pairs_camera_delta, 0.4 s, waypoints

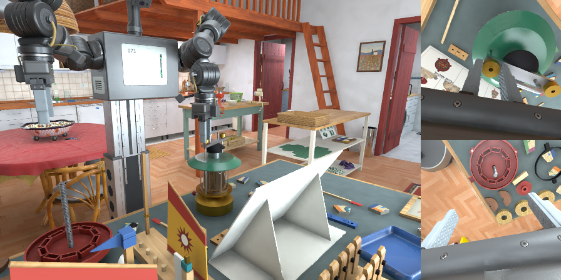R -387 -59 620, 0 97 24, 44 21 -87, 110. L -17 -6 881, 0 97 24, 37 -23 90, 27. Base. Camera 490, 0 -97 -24

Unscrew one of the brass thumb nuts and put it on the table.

R: position x=+0 y=-1 z=+1 rotation rx=-0.1 ry=+0.0 rz=+0.0 | L: position x=+0 y=+0 z=+0 rotation rx=-0.3 ry=-17.9 rz=-4.6 grip=-27 | base forward=+0 left=+0 turn_left=+0.0
